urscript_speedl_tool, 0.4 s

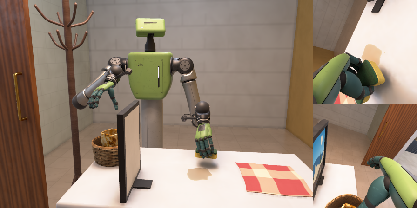R -231 230 1094, 11 93 -36, -54 -25 -80, 96, tips 15 -21 118, 21 115 119, 4 115 120, -12 116 116, -28 112 97. L 225 447 1069, 28 95 -11, 41 -2 91, 33, tips 17 -20 125, 20 -69 126, 4 -68 125, -13 -66 122, -28 -65 110. Camera 1305, 0 19 98, 100 1 0

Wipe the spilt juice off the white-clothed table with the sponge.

speedl(in_tool([0.000, 0.000, 0.000, 0.00, 0.00, 0.00]), a=5) # right
rq_move(0) # right
set_thumb([0.000, 0.000, 0.000]) # right
set_index([0.000, 0.000, 0.000]) # right
set_middle([0.000, 0.000, 0.000]) # right
set_ring([0.000, 0.000, 0.000]) # right
set_little([0.000, 0.000, 0.000]) # right
speedl(in_tool([0.006, -0.046, 0.094, -0.01, 0.00, -0.04]), a=5) # left
rq_move(198) # left
set_thumb([0.000, 0.003, 0.000]) # left
set_index([0.001, -0.002, 0.000]) # left
set_middle([0.000, 0.000, 0.000]) # left
set_ring([0.001, 0.003, 0.000]) # left
set_little([0.000, 0.000, 0.000]) # left
